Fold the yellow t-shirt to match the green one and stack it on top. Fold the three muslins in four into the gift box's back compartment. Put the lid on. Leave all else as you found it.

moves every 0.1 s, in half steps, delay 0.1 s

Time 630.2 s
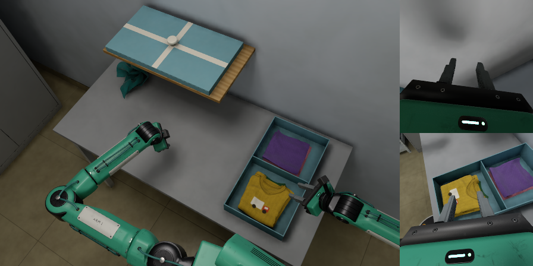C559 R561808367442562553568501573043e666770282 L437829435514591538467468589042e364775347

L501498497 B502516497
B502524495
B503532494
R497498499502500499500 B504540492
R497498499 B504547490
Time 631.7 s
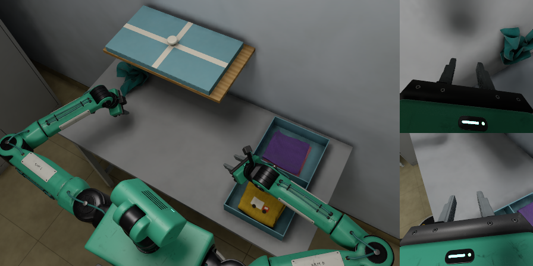C559 R501807399449562560576500565043e600771301 L386829482519591536478468592042e306775400

B506562488
B505558489
B505552489
B505545490
B504539492
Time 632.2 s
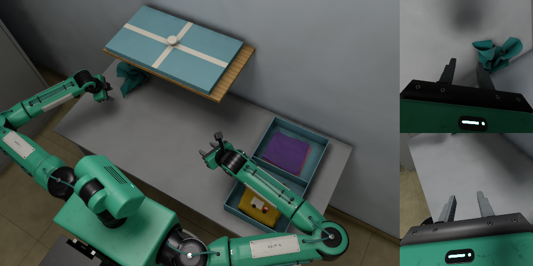C559 R479807414452562562579500561043e572771312 L368829501520591535482468593042e284775423

B503532494
B502524495
B501515497
B501507499
hold
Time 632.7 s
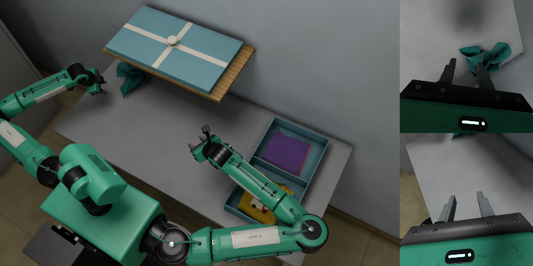C559 R470807421453562563580500560043e559771317 L360829510521591535484468593042e273775435

hold
hold
hold
L491510505501500502500
L486522513500502504495
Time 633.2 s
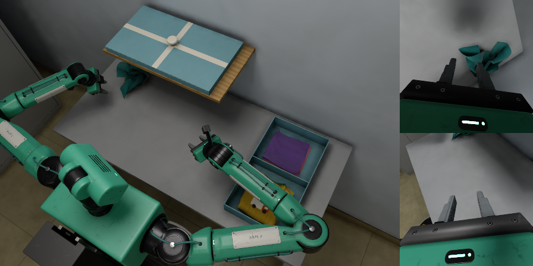C559 R470807421453562563580500560043e559771318 L360829510521591535484468593042e273775436

L482534520501504506500
L477544528502504508494
L476546535501504509500
L481546539501504509495
L490540538503504510500
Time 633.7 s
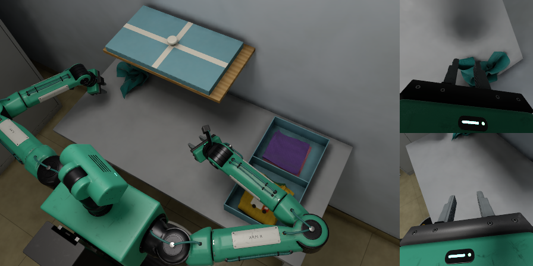C559 R470807421453562563580500560043e559771318 L355840518516592535489467594026e275776438

L498532536503504510496
L509524534499506510500
L516520535493506508496
L523516540489506509500
Re499500503 L526512545489506509497e565492555
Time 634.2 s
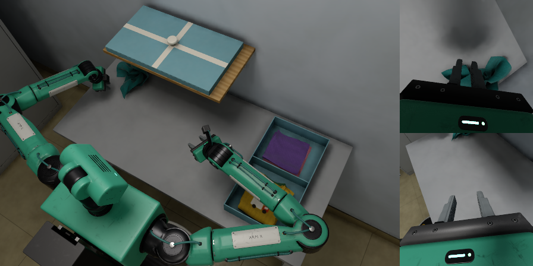C559 R470807421453562563580500560043e559770318 L356849528510594532497468595018e283777447

L531510549490506511500
L531508549487506510500
L531512545486506508500
L532514539488504507500
L539514528489502504500
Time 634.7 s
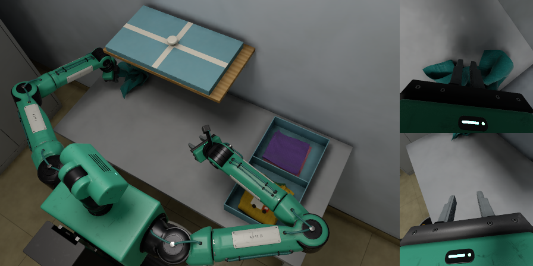C559 R470808421453562563580500560043e559770318 L364853542503598519505480598015e301776461

L545514518488502503497
L540514509491502501497
L530510503494502501500
L514502501
hold
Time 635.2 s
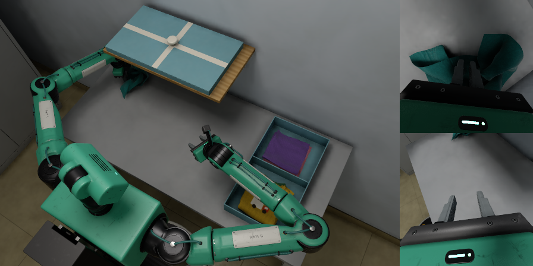C559 R470808421453562563580500560043e559770318 L374857546501599510507490599012e317779468

hold
hold
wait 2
L501506497
L501512497
L502516499
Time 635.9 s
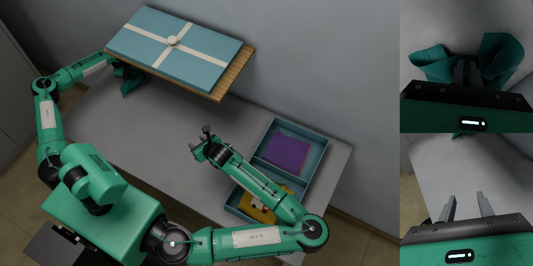C559 R470807420453562563580500560043e559770318 L374858546501599510507490599012e317779468

L500514500
hold
hold
hold
L501498497
L501502497
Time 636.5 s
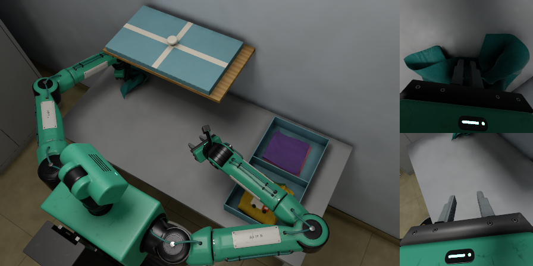C559 R470807421453562563580500560043e559770318 L374861546501599511507489599012e318781469

hold
L499502498
L499502498
L499502498
L500502500500500500508
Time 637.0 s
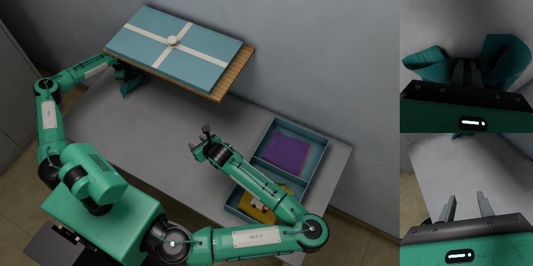C559 R470807421453562563580500560043e559770318 L374862546501599510507489599012e318781469

L500502504
L501502506501500502507
L500502507
L501502506500500500507
L500500507
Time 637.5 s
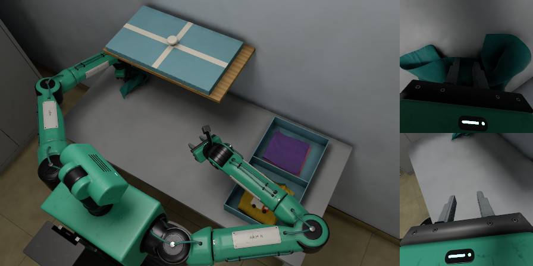C559 R470808420453562563580500560043e559770318 L375862548501599511507489599033e320782469

L500502507500500500507
L500500507
L500502504501500502507
L500502507
L500502507502500499508
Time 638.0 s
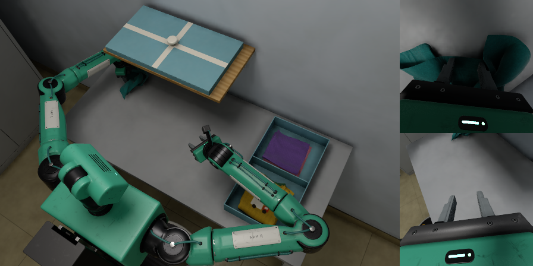C559 R470807420453562563580500560043e559770318 L375861550500600510507490599048e322782470

L500500507
L499502505
hold
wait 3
L499502498500500500500
L500504500495500503500
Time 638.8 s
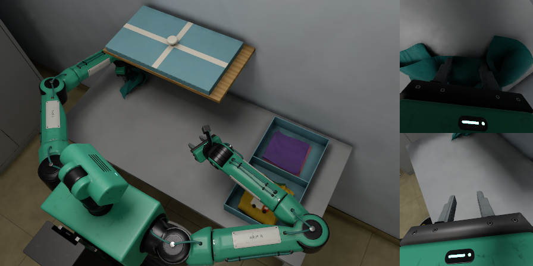C559 R470807420453562563580500560043e559770318 L375861551501599510507490599056e324783470

L500506500490500503500
L499506498489500502500
L499506498489500502500
hold
hold
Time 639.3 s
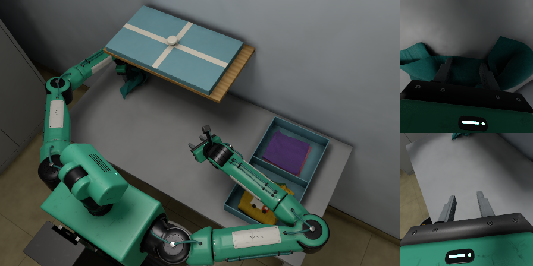C559 R470807420453562563580500560043e559770318 L375862552499600501507499600056e330784472

L498502497500500500500
hold
L499504498
L499504498500500500490
L499504498500500500490
hold
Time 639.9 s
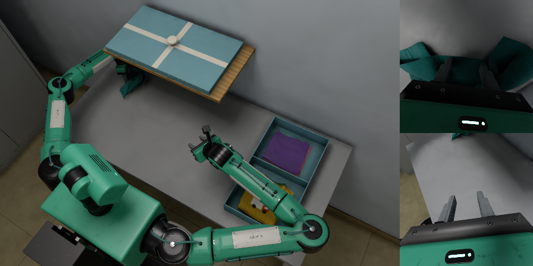C559 R470807420453562563580500560043e559770318 L375862552499600501507499600053e331785472

L498506497
L498506497500500500494
L498504497
L499504498500500500492
hold
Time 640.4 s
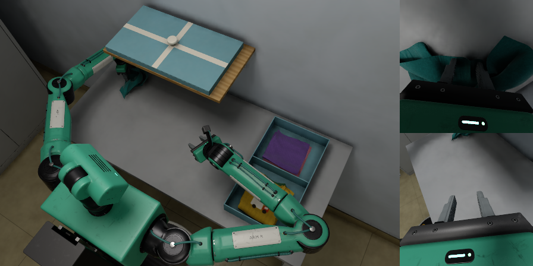C559 R470807420453562563580500560043e559770318 L375862552500600501507499600041e330785472

hold
hold
L498506497500500500494
hold
L498504497500500500492
hold
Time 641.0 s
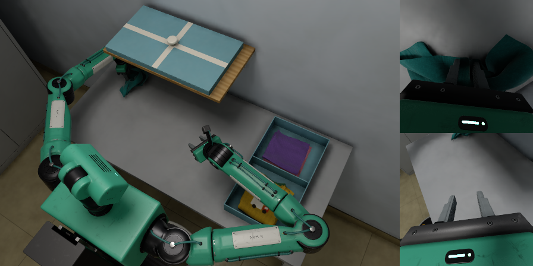C559 R470807420453562563580500560043e559770318 L375862552500600501507499600027e330785472

hold
hold
L499506498501500502492
hold
L499504498500500500494
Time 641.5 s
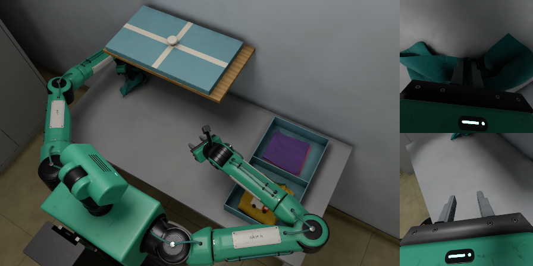C559 R470807420453562563580500560043e559770318 L375862552500600501507499600013e330785472

L499504498500498500494
hold
L498506497500500500495
hold
L496504498
